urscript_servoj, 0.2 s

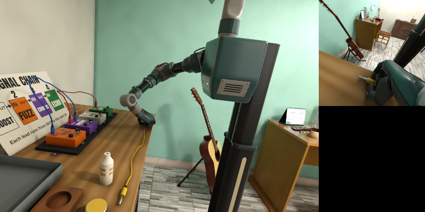R joints 66 48 -103 98 87 -102 -115, 343 -273 2, 0 -43 -90, -100 2 -1, 7, tips 18 31 106, 18 63 108, 7 43 74, -10 40 66, -21 39 59. Torso joints 750. Base. Camera 290 716 399, -1 -97 -26, -99 -2 12
servoj([1.1490, 0.8351, -1.7950, 1.7129, 1.5212, -1.7756, -2.0095])
rq_move(236)
set_thumb([0.018, 0.031, 0.106])
set_index([0.018, 0.063, 0.108])
set_middle([0.007, 0.043, 0.074])
set_ring([-0.010, 0.040, 0.066])
set_little([-0.021, 0.039, 0.059])
set_torso([0.750])
set_base([0.000, 0.000, 0.0000])

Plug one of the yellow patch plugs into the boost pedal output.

servoj([1.1359, 0.8256, -1.7981, 1.6941, 1.5097, -1.7628, -2.0173])
rq_move(235)
